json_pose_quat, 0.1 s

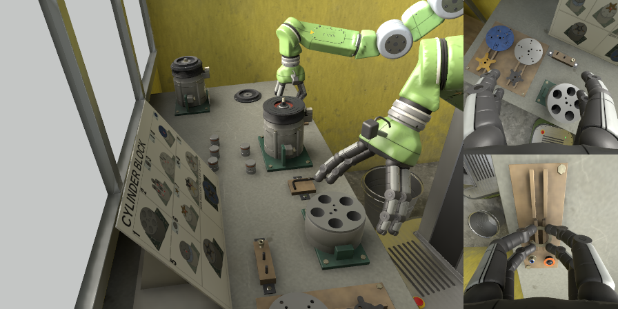R 409 -385 31, 0 0 -100, 98 -20 0, 12, tips 19 -13 146, 18 14 146, -18 16 146, -18 -17 147. L 591 289 199, 54 9 -84, 21 -98 3, 126, tips 18 74 147, 18 -74 147, -18 -74 147, -18 74 147. Base. Camera 899 689 637, -19 -80 -57, -96 29 -8
{"right": {"position": [0.409, -0.385, 0.031], "rotation": [0.001, 0.775, 0.631, -0.001], "gripper": 0.012, "thumb": [0.019, -0.013, 0.146], "index": [0.018, 0.014, 0.146], "middle": [-0.018, 0.016, 0.146], "ring": [-0.018, -0.017, 0.147]}, "left": {"position": [0.591, 0.289, 0.199], "rotation": [0.017, -0.953, -0.107, -0.284], "gripper": 0.126, "thumb": [0.018, 0.074, 0.147], "index": [0.018, -0.074, 0.147], "middle": [-0.018, -0.074, 0.147], "ring": [-0.018, 0.074, 0.147]}, "base": [0.000, 0.000, 0.000]}

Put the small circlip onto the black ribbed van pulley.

{"right": {"position": [0.409, -0.384, 0.033], "gripper": 0.000, "thumb": [0.018, -0.010, 0.145], "index": [0.018, 0.007, 0.144], "middle": [-0.018, 0.010, 0.144], "ring": [-0.018, -0.010, 0.145]}, "left": {"position": [0.591, 0.288, 0.200]}}
